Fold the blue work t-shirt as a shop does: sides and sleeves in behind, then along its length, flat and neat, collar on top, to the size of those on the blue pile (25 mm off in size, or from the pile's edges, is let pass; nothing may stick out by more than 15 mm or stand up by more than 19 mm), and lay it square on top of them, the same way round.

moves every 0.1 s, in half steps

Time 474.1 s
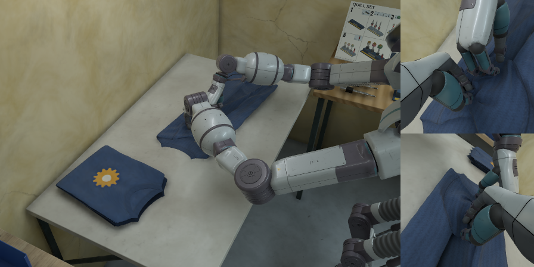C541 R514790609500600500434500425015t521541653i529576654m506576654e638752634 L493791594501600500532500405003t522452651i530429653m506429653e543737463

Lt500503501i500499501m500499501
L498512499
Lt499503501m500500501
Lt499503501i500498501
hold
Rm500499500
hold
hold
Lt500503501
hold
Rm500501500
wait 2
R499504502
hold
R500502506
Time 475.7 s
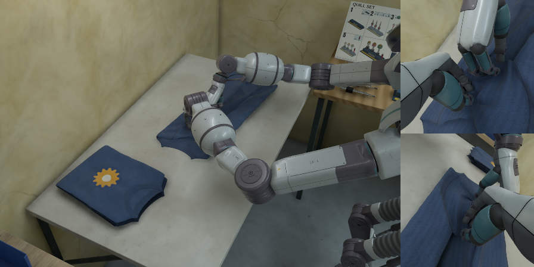C541 R514790609500600500434500425015t521541653i529576654m506576654e638752634 L493791594501600500532500405007t522456653i530429654m506429654e543737464

R501502508
R501502511
R503504513
R504502514
R504504514
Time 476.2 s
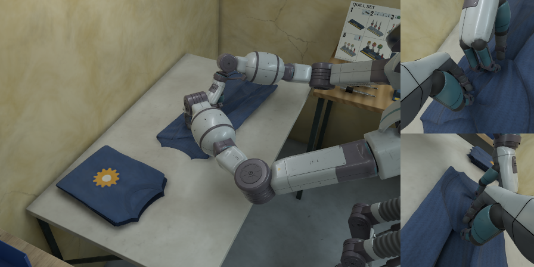C541 R515790611500600500434500425015t521541653i529576654m506576655e639752635 L493791594501600500532500405007t522456653i530429654m506429654e543737464

R504502514
R504504514
R503502515i501499500
R503504515
R504502514
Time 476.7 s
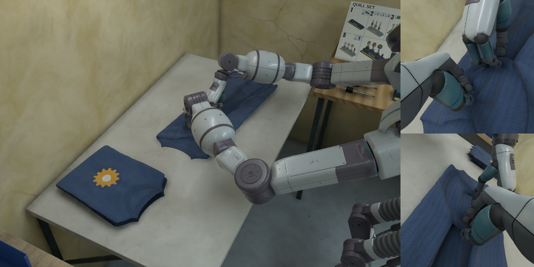C541 R516790615500600500434500425015t521541653i530576655m506576655e640752636 L493791594501600500532500405007t522456653i530429654m506429654e543737464

R504504511
R501502508
R499504507
R499502504i499500500
hold
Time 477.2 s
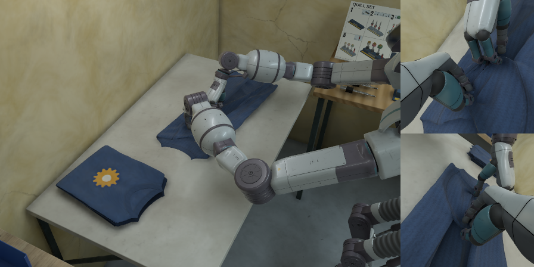C541 R517790617500600500434500425015t521541653i530576655m506576655e641752637 L493791594501600500532500405007t522456653i530429654m506429654e543737464

hold
Ri500499500
Ri500499500
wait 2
R499492502 L500502497
R500482500 L500490497
R500464500499500502500 L498472499
R500454500 L498456499499500502500
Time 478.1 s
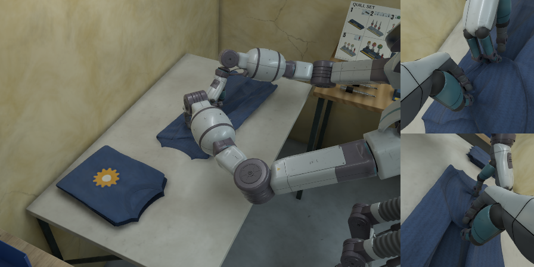C541 R517787617500600500434500425015t521541653i530575655m506576655e641751637 L493788593501600500532500405009t522457653i530428654m506428654e543736463

R500448503 L500444500
R502452501i500501500 L501446498499502502500t500501500i500498500m500497500
R506460502 L501452498500506500500t500502500i500497500m500496500
R506472505 L502464501500506500500
R505486507 L502480501
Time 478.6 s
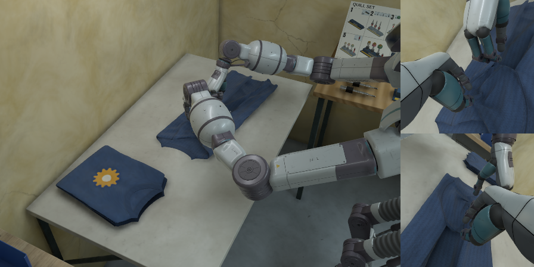C541 R518776617499600499434499425015t521541653i530576655m506576655e640747639 L493776593500600500530500404014t521459653i530425654m506425654e541731463

hold
hold
hold
R505492507t500497500i500502500m500502500 L507494501500502500500t500503500i500497500m500497500
R511482515t500494500i500506500m500506500 L519486503500506500500t500506500i500494500m500494500
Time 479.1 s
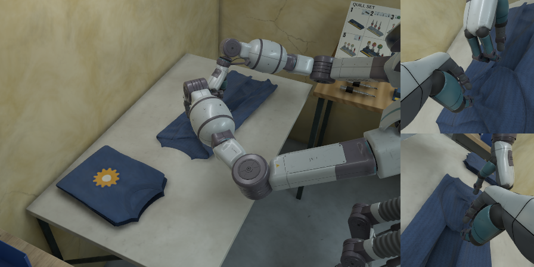C541 R519775618500600499434499425017t521539653i530577655m506577655e641747640 L494775593500600499528499404017t521461653i530423654m506423654e541730463

R518468525t500491500i500509500m500509500 L532474506500510500500t500509500i500491500m500491500
R523460532t500491500i500509500m500509500 L542466509500512500500t500511500i500489500m500489500
R531452541 L553458511500516500500t500511500i500489500m500489500
R535448548 L561456512500518500500t500509500i500492500m500491500
R536450551 L564456514501520498500i500495500
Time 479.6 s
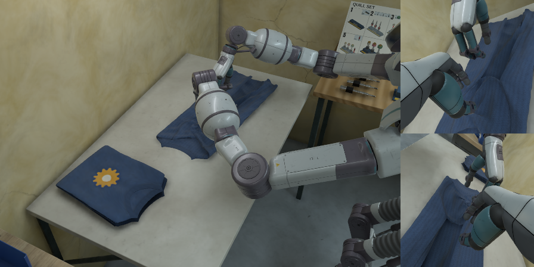C541 R525764628499600499434499425037t521530653i530587655m506587655e645743645 L506765596499600500516500401047t521475653i530408654m506408654e540728462

R534456550501500498500 L567462517500520497500
R534468550 L565474518500518497500
R534480547 L567484520498518499500e498494512
R535492545 L565494518500518500500e499498510
R534498544500502500500 L566498521500516500500e501502514
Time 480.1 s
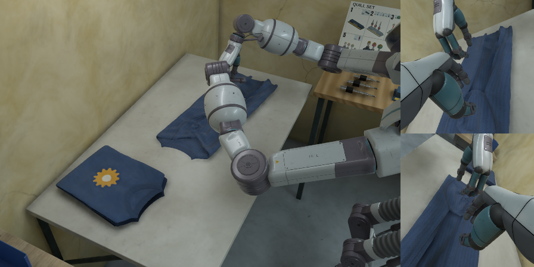C541 R534757640500600500434500425037t521529653i530587655m506587655e652739651 L523760600499600500500500400050t521477653i530407654m506407654e540727464

R532500545 L567502523501514498500e504508517
R532502543 L569500524500514497500
R532502543 L569500524500514497500
R532502543498502499500 L570500525500514500500
R532502543 L570502525500514500500
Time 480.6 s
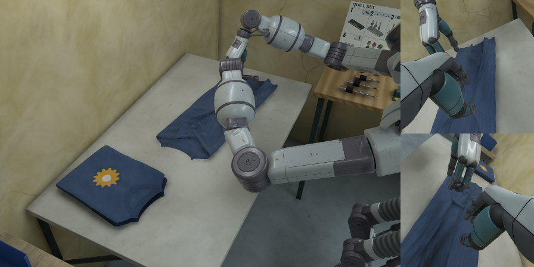C541 R542758651500600499433499426037t521529653i530587655m506587655e659739654 L540760606500600500488500401050t521477653i530407654m506407654e541729469

R533500541500502500500 L572500526500514500500
R532502540 L571500528498514499500
R531502541501502498500 L571500528500514500500
R530504539e530490514 L571500531500514500500e504500535
R532504540500502500500 L571502531500514500500e506500536
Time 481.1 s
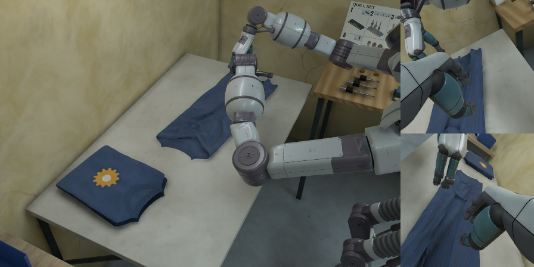C541 R550758661500600500432500427037t521529653i530587655m506587655e666738658 L558760613499600500476500403050t521477653i530407654m506407654e542731477

R532504537500502500500 L572498532500514500500e508500540
R532504537500502500500 L575500532501514498500e511504543
R530504536500502500500 L575500535501514498500
R529504534 L573500535498514499500
R524506531 L567500533498514499500
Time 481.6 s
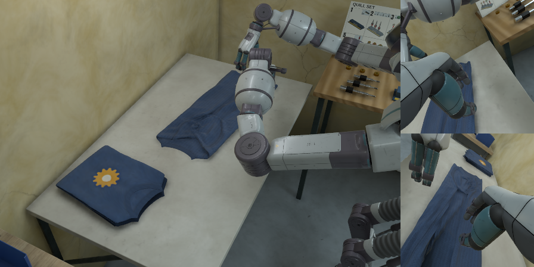C541 R558759670500600500431500428037t521529653i530587655m506587655e674736660 L576760621500600500465500407050t521477653i530407654m506407654e545731488

R521506525500502500500 L555500528500512500500
R516506518 L541502519500508500500
R511502512 L530500514500506500500
R506500505 L515500507
hold
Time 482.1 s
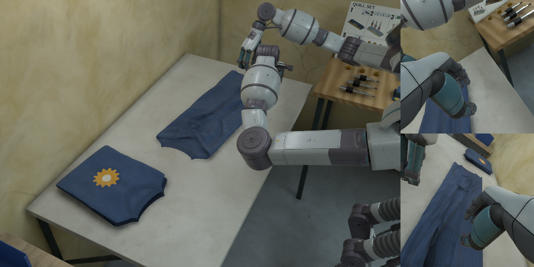C541 R561760673500600500430499428037t521529653i530587655m506587655e677736661 L585760625500600500459499409050t521477653i530407654m506407654e547731495

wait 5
R502500501
hold
hold
hold
B501500500
B508496500
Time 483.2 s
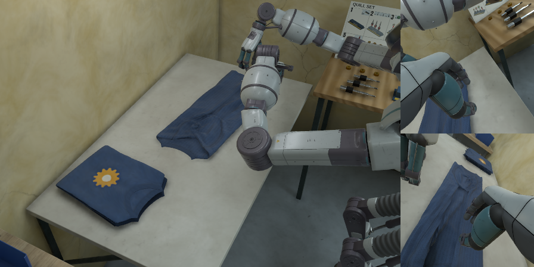C541 R561760673500600500430500428037t521529653i530587655m506587655e677736661 L585760625500600500459500409050t521477653i530407654m506407654e547731495

B521489501
R497502503 B536481502
B547476503
B552474503
B549475503
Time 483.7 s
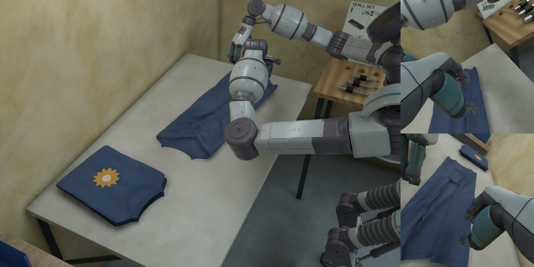C541 R548760688500600500431500428037t521529653i530587655m506587655e664736677 L572760641500600500460500408050t521477653i530407654m506407654e536732510

B539480502
B524488501
hold
hold
hold
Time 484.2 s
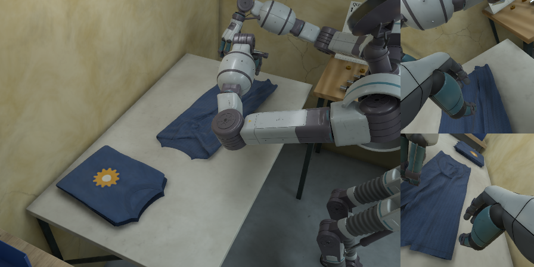C541 R540760698500600499431500428037t521529653i530587655m506587655e656736687 L564760650500600499460499408050t521477653i530407654m506407654e528731520

hold
hold
hold
hold
hold
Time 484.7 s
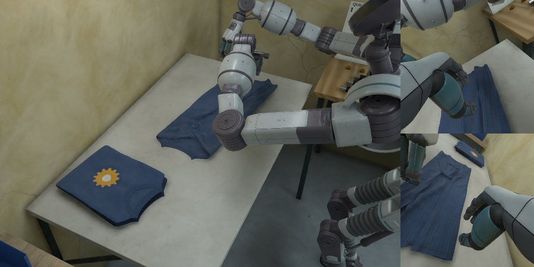C541 R540760698500600500431500428037t521529653i530587655m506587655e656736686 L564760650500600500460500408050t521477653i530407654m506407654e528732519

hold
hold
L509502508
L521502512500502500500
L537504521
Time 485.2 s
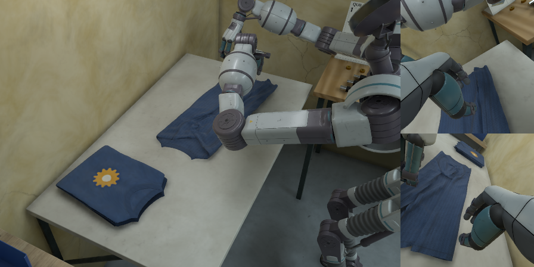C541 R540760697500600500431500428037t521529653i530587655m506587655e656736687 L566760651500600500460500408050t521477653i530407654m506407654e529732521

L546508526500504500500
L554514532500504500500
L558520536500506500500
L557526535500506500500
L554530532500506500500
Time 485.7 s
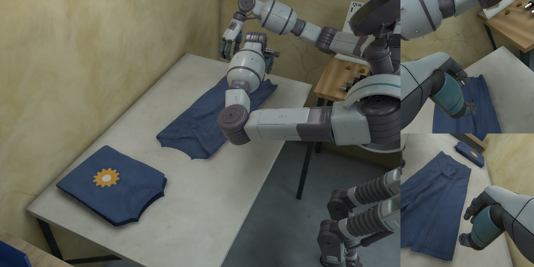C541 R540760697500600500431500428037t521529653i530587655m506587655e656736687 L578763658500600499456499410050t521477653i530407654m506407654e534734530

L545532530501506498500
L538536527501506498500e519514527
L528540523
L520540522502504501500
L515546520
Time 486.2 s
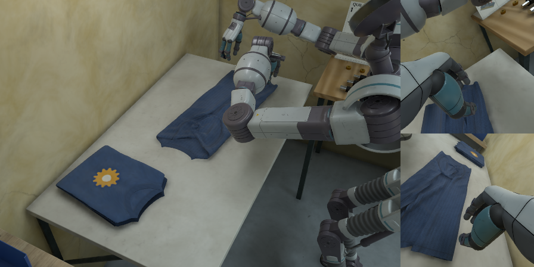C541 R540760697500600500431500428037t521529653i530587655m506587655e656736687 L588772664500600499453500412050t521477653i530407654m506407654e539738537

L508552515
L507554511
L504550508
L502538507
L500530503
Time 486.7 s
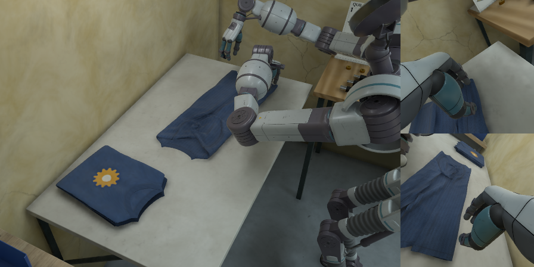C541 R540760697500600500431500428037t521529653i530587655m506587655e656736687 L590785668500600500452500412050t521477653i530407654m506407654e543744538

L502514501
hold
L500498500
hold
hold
L499500502
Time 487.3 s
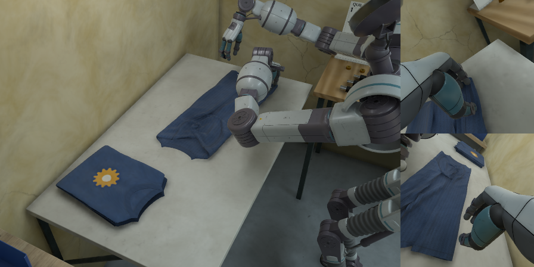C541 R540760697500600500431500428037t521529653i530587655m506587655e656736687 L590787668500600500452500412050t521477653i530407654m506407654e543745538

L496502502
L493502505
L491502505
L489502507
L488504508
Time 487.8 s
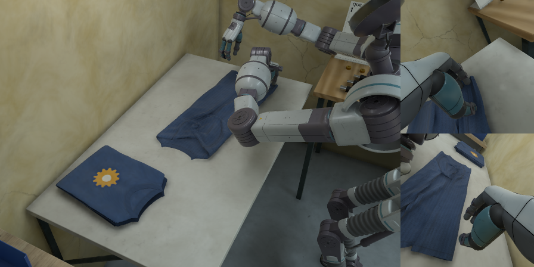C541 R540760697500600500431500428037t521529653i530587655m506587655e656736687 L588788669500600500452500412050t521477653i530407654m506407654e544745539

L487504510
L487502510
L486500507
L486500507e499490504
L486502507e498490506
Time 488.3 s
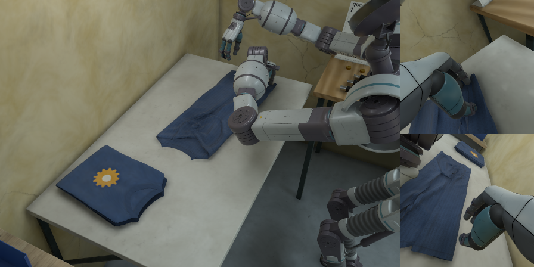C541 R540760697500600500431500428037t521529653i530587655m506587655e656736687 L584788671500600500452500412050t521477653i530407654m506407654e544744540

L487502510e499490507
L487502510e498490506
L487498510e494480508
L488500508e491476508
L488502508e491476508
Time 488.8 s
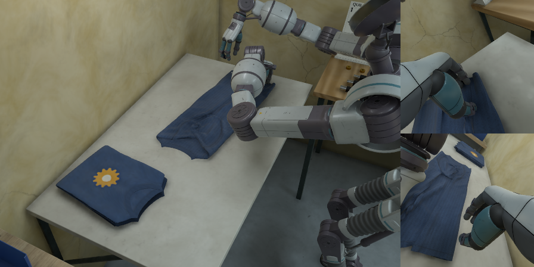C541 R540760697500600500431500428037t521529653i530587655m506587655e656736686 L581788674500600500452500412050t521477653i530407654m506407654e543740542

L487500510e492476506
L487500510e492476506
L485500508e494476508
L485500508e494476508
L488500508e494476508
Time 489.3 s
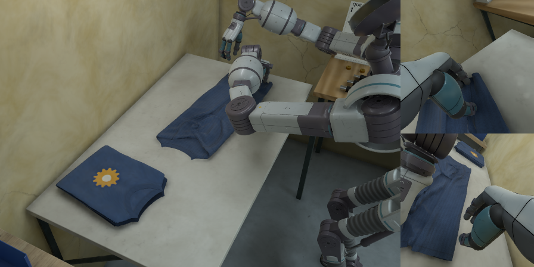C541 R540760697500600500431500428037t521529653i530587655m506587655e656736686 L578788676500600500452500412050t521477653i530407654m506407654e541734543

L491500508e494476508
L493500505e493478505
L495498503e493480505
Le496486502
hold
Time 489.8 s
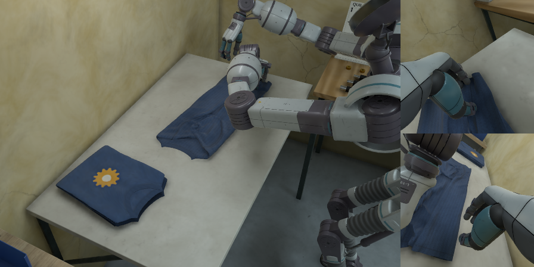C541 R540760697500600500431500428037t521529653i530587655m506587655e656736687 L576788677500600500452500412050t521477653i530407654m506407654e539729544

hold
L500502500
hold
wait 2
L500502500
L500504500
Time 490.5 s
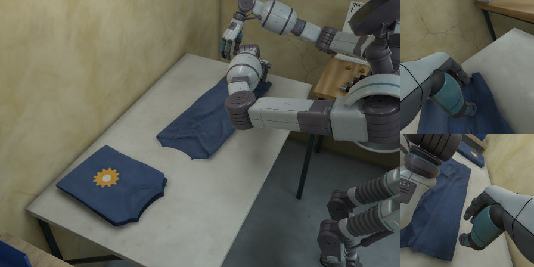C541 R540760697500600500431500428037t521529653i530587655m506587655e656736686 L576789677500600500452500412050t521477653i530407654m506407654e540729544

L500506500
hold
L500506500
L500506500
L500506500
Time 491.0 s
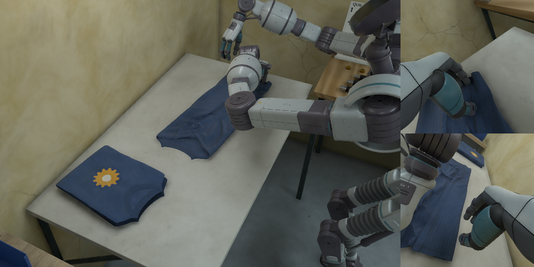C541 R540760697500600500431500428037t521529653i530587655m506587655e656736686 L576790677500600500452500412050t521477653i530407654m506407654e540729544

L500504500
L500506500
Lm500500501
hold
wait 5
L501504498
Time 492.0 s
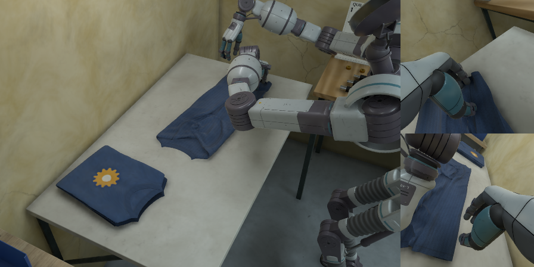C541 R540760697500600500431500428037t521529653i530587655m506587655e656736686 L576790677500600500452500412050t521477653i530407654m506407655e540730544

L504504495m500499500
L508504494
L511504493
L512504492
L513504490
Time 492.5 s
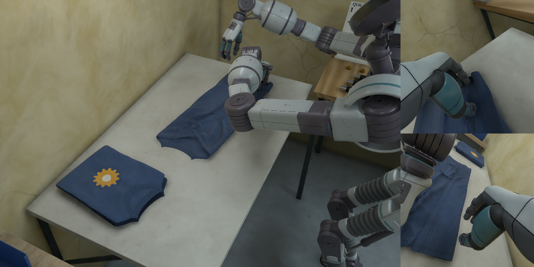C541 R540760697500600500431500428037t521529653i530587655m506587655e656736686 L578790675500600500452500412049t521477653i530407654m506407654e539730543

L513504490t501500501
L515504492498502499500m500499501
L513504490m500498501
L513504490t501500500
L513506490
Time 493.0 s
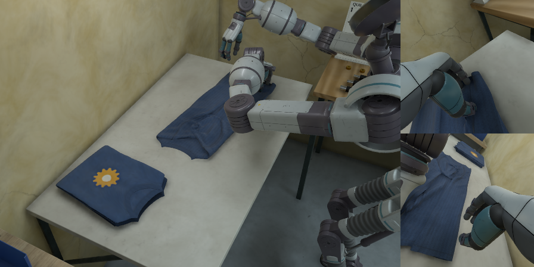C541 R540760697500600500431500428037t521529653i530587655m506587655e656736686 L581790673500600500451500413049t521477654i530407654m506407655e539731542

L513504490
L512504492
L509504492
L507504495
L505504497
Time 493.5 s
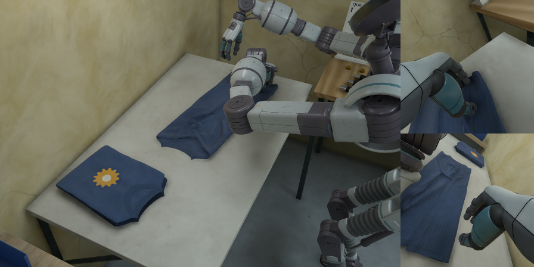C541 R540760697500600500431500428037t521529653i530587655m506587655e656736686 L584790672500600500451500413049t521477654i530407654m506407655e538731541

hold
L501504498t502501499
hold
Lm501499500
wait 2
Lt500500501
Lt500496500i500502500m500501500
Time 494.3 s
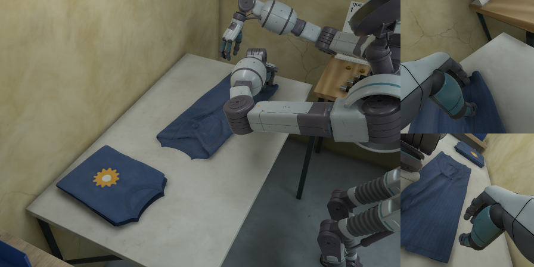C541 R540760697500600500431500428037t521529653i530587655m506587655e656736686 L584790671500600500451500413050t522477653i530407654m506406654e538731541

Lt500492500i500505500m499502500
Lt500493499
L500498500t500497500i500501500m500501500
L500492500t500504500i500497500m500498500
L500480500t500508500i500494500m500497500
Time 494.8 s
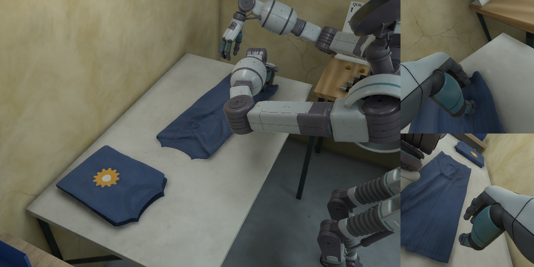C541 R540760697500600500431500428037t521529653i530587655m506587655e656736686 L584790671500600500451500413043t522472653i530410654m506408654e538731541

L500472500t500507500i500495500m500497500
L499462502
L500460500
L500458503
L498460506
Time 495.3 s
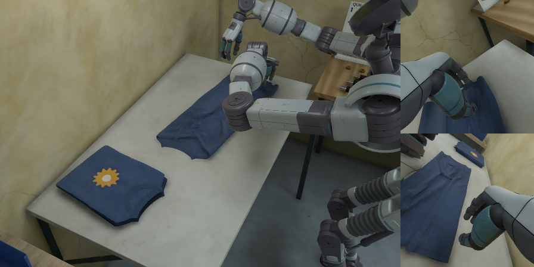C541 R540760697500600500431500428037t521529653i530587655m506587655e656736686 L584781671500600500451500413054t522479653i530405654m506405654e537727541

L493460512
L489462517e498472514
L488468521e502472520
L486474522e500464521
L489482519e500464518
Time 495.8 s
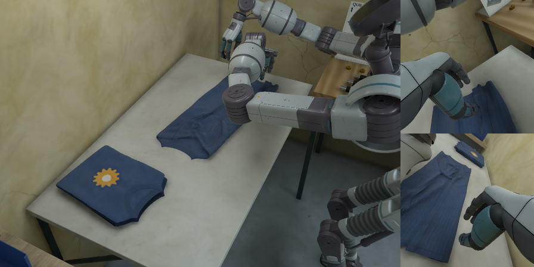C541 R540760697500600500431500428037t521529653i530587655m506587655e656736687 L581772676500600500451500413054t522479653i530405654m506405654e537721545

L491486514e497464510
L496492507
L497496503
hold
hold
hold
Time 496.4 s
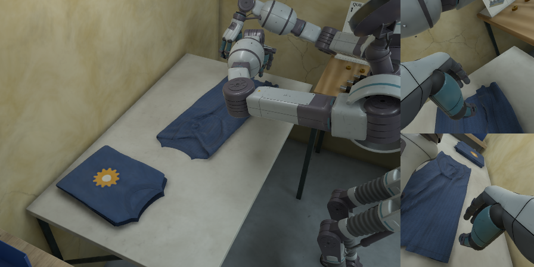C541 R540760697500600500431500428037t521529653i530587655m506587655e656736687 L580771678500600500451500413054t522479653i530405654m506405654e537716547

hold
Re506484508
Re516468516
Re519456521
Re519454521
Re516456518
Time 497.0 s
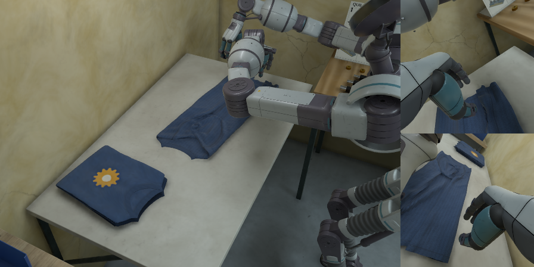C541 R540760697500600500431500428037t521529653i530587655m506587655e659729690 L580771678500600500451500413054t522479653i530405654m506405654e537716547

Re516458516
Re511468512
hold
hold
hold
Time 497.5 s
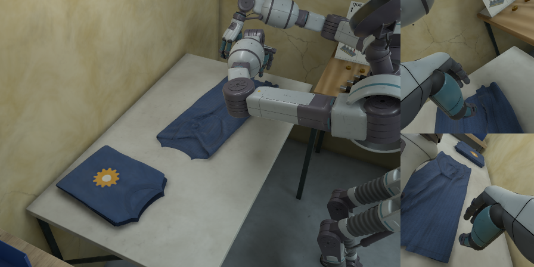C541 R540760697500600500431500428037t521529653i530587655m506587655e661722692 L580771678500600500451500413054t522479653i530405654m506405654e537716547

hold
R507504504t500502500i500499500m500499500 L507500501t500499500i500501500
R514508509 L516502503t500495500i500504500m500504500
R521516515t501507499i500496499m500498499 L525502505i500505500
R529522519500498500500t500501500i500499500m500499500 L530504507i500505500m500504500
R534532521t500505499i500497499m500498499 L538506508t500497500i500504500m500504500
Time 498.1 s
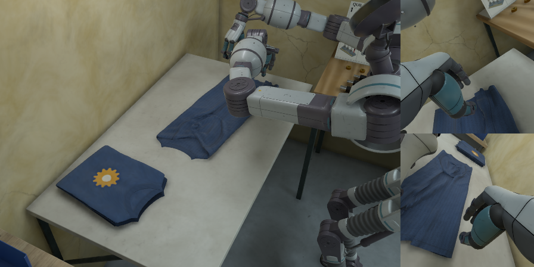C541 R544763700500600500431500427031t522534653i530584654m506586654e665723693 L584771678500600500451500413045t522475653i530410654m506409654e538716548

R535536524500498500500t499498500i500500501m500499500 L540512508i500504500m500504500
R533540523 L536514507500502500500t500497500m500504500
R529542519500498500500t500497501 L529518506
R520544514 L523520504t500499500i500501500m500499500
R514546509 L516524503t500494499i500505499m500501500e506504508
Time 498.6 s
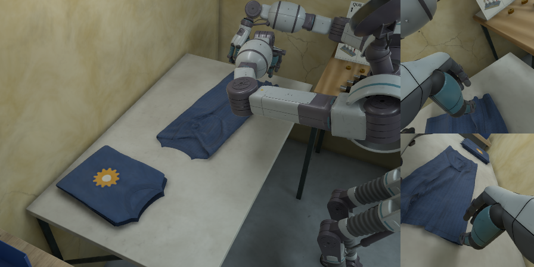C541 R552772705499600500432499426033t521532653i530584655m506585654e671726693 L592775680500600499450500413038t522472653i530414654m506413654e541719551

R508548506501498498500 L509528502500502500500t500499500i500500501
R503548503e500508497 L504534501t500498500i500501500m500501500
R499544502 L501540498t500493499i500504499m500503500
R500540500 L498540499t500502501i500500499m500499501
R501532498 L497534500t499502501i500498501m500500501
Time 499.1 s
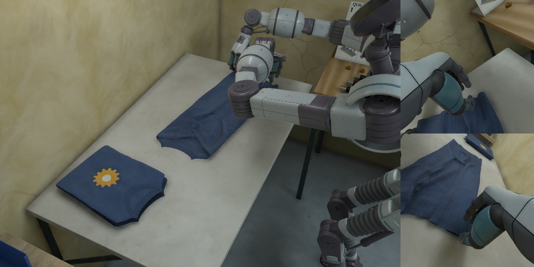C541 R552784706500600500433500426033t521532653i530584655m506585654e671729692 L594783680500600499450500414029t522466652i530418654m506415654e542722552

R500522500 L500526500i500496501
R500510500
R500504500 L500504500
hold
L500500500
hold
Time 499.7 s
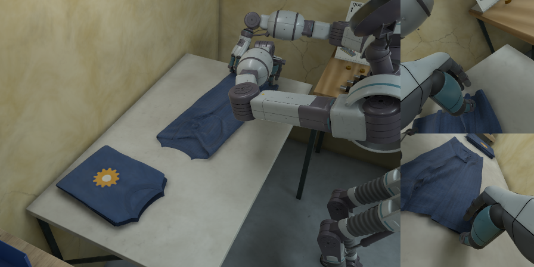C541 R553787706500600500433500426033t521532653i530584655m506585654e671730691 L594786680500600499450500414035t521470653i530414655m506414655e543724552

R498504499 L500506497
R500514500 L498514496
R500522500 L497522495
R500524500 L497524495
R500520500 L498520496
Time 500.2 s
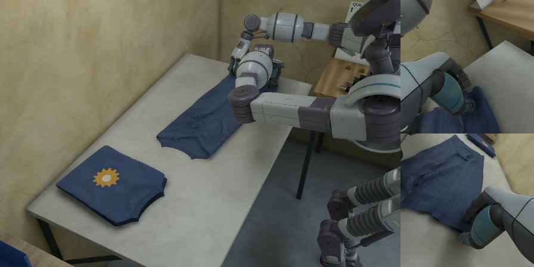C541 R552791705500600500433500426033t521532653i530584655m506585654e671731691 L593791679500600499450500414035t521470653i530414655m506414655e543727551

R500514500 L500512497
R500508500 L500508500
Ri500501500m500500501 Lt501501500
L499506502
Ri500501500
R502506501 Lt501502500
Ri500502500
Rm500501501
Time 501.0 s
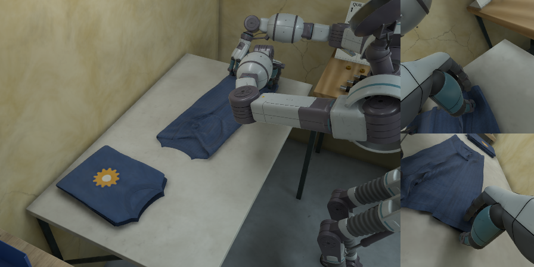C541 R552791705500600500433500426032t521531654i530584654m506584655e671732691 L593791679500600499450499414035t521470653i530414655m506414655e543727551

Ri501502500 Lt501502501
Rm500502501
Rm500502500
Lt502502501
hold
Ri500501500
Rt500503499i499500500m500499500 L500506500t501499500i500502500m500503500
Rt500506499i500496500m500496500 Lt500495500i500505500m500506500
Rt500505500i500497500
Ri500496500m500496500 Lt500495500i500505500m500506500
